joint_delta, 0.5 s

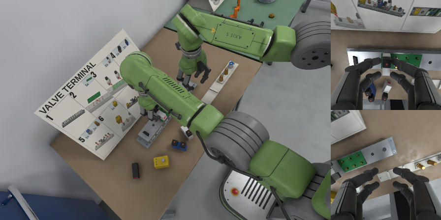R joints -24 -8 87 28 129 136 -98, 495 -15 116, 0 0 -100, -32 -95 0, 32, tips 18 -24 147, 18 24 146, -18 24 146, -18 -24 146. L joints -5 -2 79 23 137 125 -127, 553 151 78, 0 -1 -100, 2 -100 1, 21, tips 18 19 145, 18 -18 145, -18 -18 145, -18 18 145. Torso joints 744. Base. Camera 228 330 699, 42 -28 -86, -77 -61 -18

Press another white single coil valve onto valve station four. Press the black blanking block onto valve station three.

R484501492505501498517501t500499500i500500500m500500500r500500500 L561481522567420624837549t500524502i500475502m500476502r500525501 B500500500
